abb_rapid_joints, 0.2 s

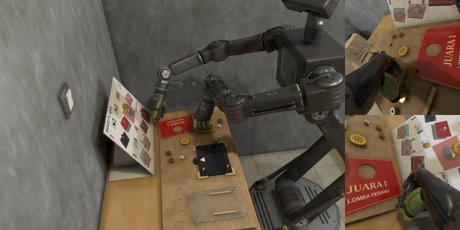R joints 73 26 -79 46 105 -52 -48, 653 -170 35, 1 2 -100, 57 82 2, 10, tips 17 29 106, 18 65 107, 6 43 74, -10 40 66, -22 39 59. L joints 76 -9 -98 75 52 -109 137, 460 -62 33, 1 0 -100, -60 -80 -1, 9, tips 18 -29 106, 18 -64 108, 6 -43 74, -10 -40 66, -21 -39 60. Torso joints 420. Base. Camera 554 1105 992, 2 -80 -59, -99 6 -11
T_ROB_R: MoveAbsJ [73.1,26.4,-79.5,45.9,104.5,-52.2,-47.6], vmax, fine, tool0;
T_ROB_R: g_MoveTo 9.6;
T_ROB_R: Set_thumb [17.2,29.5,106.3];
T_ROB_R: Set_index [17.6,64.7,107.4];
T_ROB_R: Set_middle [6.3,43.5,74.5];
T_ROB_R: Set_ring [-10.0,40.1,66.2];
T_ROB_R: Set_little [-21.6,39.0,59.4];
T_ROB_L: MoveAbsJ [75.7,-8.9,-98.3,75.0,52.4,-108.7,137.0], vmax, fine, tool0;
T_ROB_L: g_MoveTo 9.4;
T_ROB_L: Set_thumb [17.6,-29.4,106.3];
T_ROB_L: Set_index [17.6,-64.2,107.6];
T_ROB_L: Set_middle [6.3,-43.4,74.3];
T_ROB_L: Set_ring [-9.8,-40.2,66.1];
T_ROB_L: Set_little [-21.4,-39.1,59.6];
Set_torso [420.3];
Set_base [0.0,0.0,0.0];

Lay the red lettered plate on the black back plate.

T_ROB_R: MoveAbsJ [73.9,19.1,-76.1,30.5,108.1,-58.4,-61.3], vmax, fine, tool0;
T_ROB_R: g_MoveTo 9.8;
T_ROB_R: Set_thumb [17.2,29.3,106.4];
T_ROB_R: Set_index [17.0,64.7,107.6];
T_ROB_R: Set_middle [6.3,43.5,74.6];
T_ROB_R: Set_ring [-10.0,40.3,66.6];
T_ROB_R: Set_little [-21.4,39.0,59.3];
T_ROB_L: MoveAbsJ [75.9,-10.3,-98.2,71.2,52.2,-107.7,135.2], vmax, fine, tool0;
T_ROB_L: g_MoveTo 9.6;
T_ROB_L: Set_thumb [17.7,-29.2,106.4];
T_ROB_L: Set_index [17.3,-64.4,107.6];
T_ROB_L: Set_middle [6.2,-43.4,74.6];
T_ROB_L: Set_ring [-9.9,-40.4,66.5];
T_ROB_L: Set_little [-21.2,-39.1,59.5];
Set_base [0.0,0.1,0.0];
